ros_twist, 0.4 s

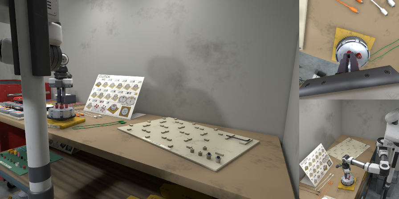R 553 281 125, 0 0 -100, 53 -85 0, 8. Base. Camera -174 -592 299, 90 42 -14, 43 -90 4

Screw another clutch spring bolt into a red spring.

twist: {linear: {x: -0.001, y: 0.000, z: 0.000}, angular: {x: 0.00, y: -0.02, z: -1.30}}
gripper: {position: 0.023}
cmd_vel: {linear: {x: 0.000, y: 0.000}, angular: {z: 0.000}}
